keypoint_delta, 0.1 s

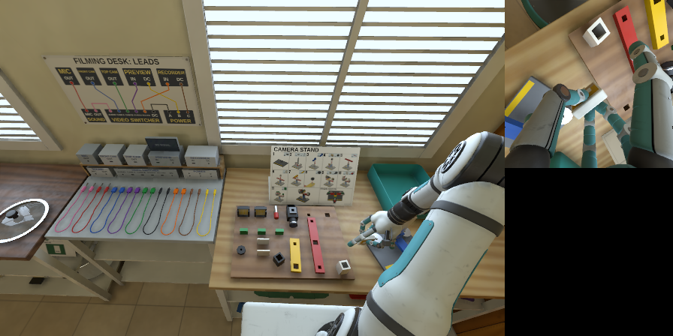R 448 808 413, -28 96 -1, -8 -2 100, 14, tips 0 -14 145, 90 -29 144, 8 13 145, -8 13 145, -98 -31 141. Base. Camera 1722, 0 71 70, 100 0 0

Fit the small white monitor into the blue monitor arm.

R550496465498499510500500483t500527480i498500501m489478484r511477483l498499499 B500500500
